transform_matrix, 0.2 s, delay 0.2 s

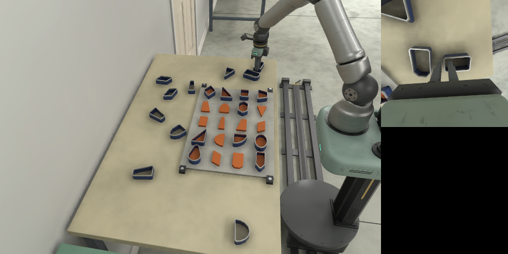R 406 -382 31, 0 0 -100, -27 -96 0, 15. Base. Camera 441 1004 915, 17 -70 -69, -98 -19 -5
matrix: 0.962 -0.272 -0.002 0.406 -0.272 -0.962 0.000 -0.382 -0.002 0.000 -1.000 0.031; gripper: 0.015
base: 0.000 0.000 0.000

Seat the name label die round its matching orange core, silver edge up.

matrix: 0.962 -0.272 -0.001 0.406 -0.272 -0.962 -0.001 -0.382 0.000 0.001 -1.000 0.025
